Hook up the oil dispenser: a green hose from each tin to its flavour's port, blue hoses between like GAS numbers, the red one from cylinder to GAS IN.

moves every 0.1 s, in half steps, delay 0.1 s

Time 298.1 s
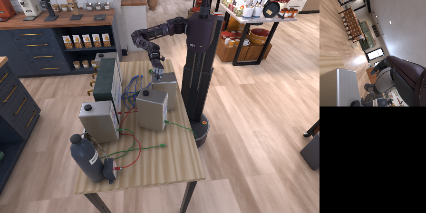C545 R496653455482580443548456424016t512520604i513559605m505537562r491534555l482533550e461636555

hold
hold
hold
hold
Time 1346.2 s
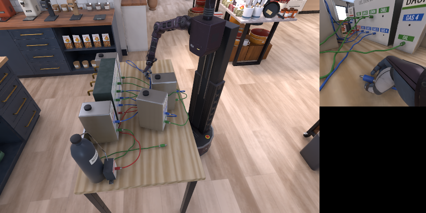C545 R475740577534578447417497444015t512520604i512559605m506537563r491534555l482533550e500646626

hold
Rt498503500i500496500
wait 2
Rt498504500i500496500
Ri500495500
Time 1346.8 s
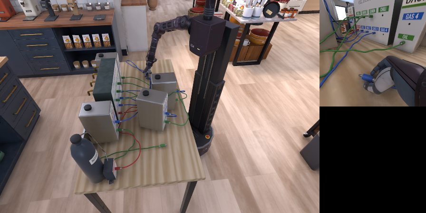C545 R475740577533577446417497444014t515521604i513557605m506537563r491534555l482533550e500647625

Rt497504500
Rt497504500i500495500
Rt497504500i500494500
Rt497505500i500493500
Rt498506499i501492499
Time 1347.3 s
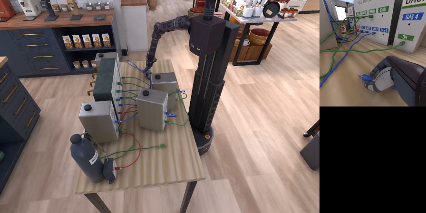C545 R475740577533577446417497444010t515524605i513555606m506537563r491534555l482533550e500647625

R506508499t498506499i501491499
Rt498506500i501490499
Rt498507498i501489497l501500499
Rt500518493i503478491m500500497r500500498l501500498
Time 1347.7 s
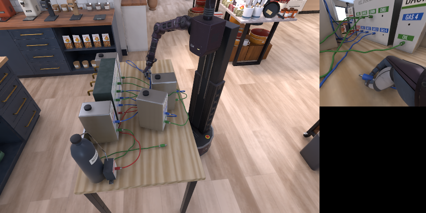C545 R475740577533577446417496444005t515527605i513552607m506537563r491534555l482533550e500647625

Rt502528486i506468482
Rt501530485i505467481r500500497l501500498
R503504495t501529486m500500497l501500498
R503500495r500500498
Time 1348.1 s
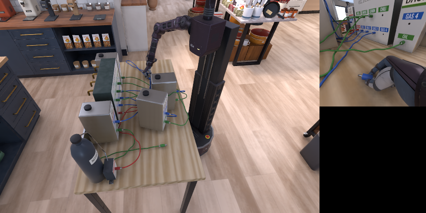C545 R475740577533577446417497444002t515529604i515551607m506537560r492534554l483533548e500647625

R502494500i505469482m500500497r500500498l500500498
R502476500
R502456498t502526487i505472485m500500497r500500498l500500498
R502450498t501518493i503480492r500500498
